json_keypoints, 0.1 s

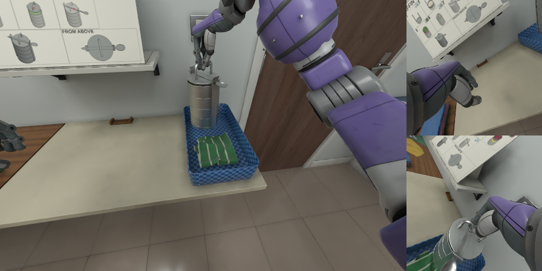R 623 -172 1120, 12 7 -99, 86 49 14, 0, tips 16 42 124, 21 50 125, 7 45 123, -12 46 121. L 469 273 1041, 14 -1 -99, -99 9 -14, 24, tips 15 -27 125, 21 -66 125, 4 -66 125, -12 -67 121. Base. Head -19 42. Camera 187 -27 1240, 70 -24 -67, -32 -95 0
{"right": {"points": [608.5, -180.4, 1238.8, 614.1, -176.7, 1118.6, 631.3, -167.0, 1121.4], "thumb": [16.2, 41.6, 123.8], "index": [21.0, 49.7, 125.2], "middle": [6.9, 45.1, 122.9], "ring": [-11.6, 45.9, 121.0]}, "left": {"points": [452.5, 274.9, 1159.5, 447.6, 275.2, 1037.7, 490.7, 271.4, 1043.7], "thumb": [15.1, -27.5, 124.5], "index": [20.7, -66.0, 125.2], "middle": [4.2, -66.2, 125.4], "ring": [-12.5, -67.0, 121.2]}, "base": [0.0, 0.0, 0.000], "head": [-0.330, 0.734]}

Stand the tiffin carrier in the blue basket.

{"right": {"points": [628.3, -190.2, 1242.8, 634.8, -188.5, 1122.6, 653.1, -181.0, 1125.4], "thumb": [18.4, 77.9, 103.7], "index": [18.2, 22.0, 109.3], "middle": [4.7, 38.0, 118.5], "ring": [-10.8, 41.0, 118.3]}, "left": {"points": [451.8, 274.9, 1159.7, 447.0, 275.2, 1037.8, 490.1, 271.4, 1043.9], "thumb": [15.2, -27.4, 124.5], "middle": [4.4, -66.2, 125.2], "ring": [-12.5, -67.1, 121.2]}, "base": [0.0, -0.1, 0.000]}
